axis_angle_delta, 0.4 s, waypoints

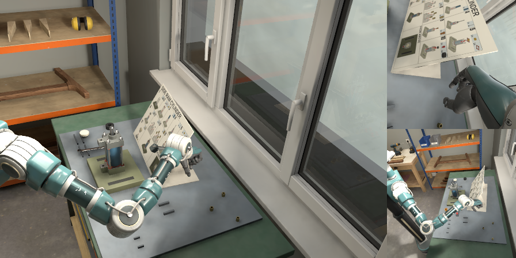R 531 -502 931, 6 -21 -98, 98 20 2, 14, tips 15 26 124, 15 67 125, 6 44 74, -10 40 66, -21 39 59. Base. Camera -576 -924 1920, 78 29 -56, 39 -92 6

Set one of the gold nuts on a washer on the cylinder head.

position: 6.4 -11.8 -7.1; rotation: -0.94 -0.02 -0.35 7.2; gripper: 1.4; thumb: 0.0 0.0 0.0; index: -0.1 0.0 0.0; middle: 0.0 0.0 0.1; ring: 0.0 0.0 0.1; little: 0.0 0.1 0.0
base: 0.0 0.0 0.0
